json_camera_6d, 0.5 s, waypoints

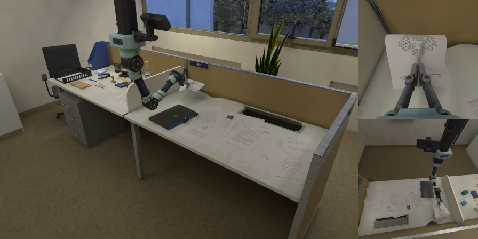R 75 -309 2167, 45 17 88, 84 25 -48, 2. Base. Camera 1703, -2 -87 -49
{"arm": {"position": [0.075, -0.309, 2.167], "rotation": [0.300, -0.954, 0.029, 0.843, 0.250, -0.476], "gripper": 0.002}, "base": [0.000, 0.000, 0.000]}

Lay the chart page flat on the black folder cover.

{"arm": {"position": [0.061, -0.217, 2.188], "rotation": [0.320, -0.944, 0.074, 0.843, 0.249, -0.476], "gripper": 0.005}, "base": [0.000, 0.000, 0.000]}
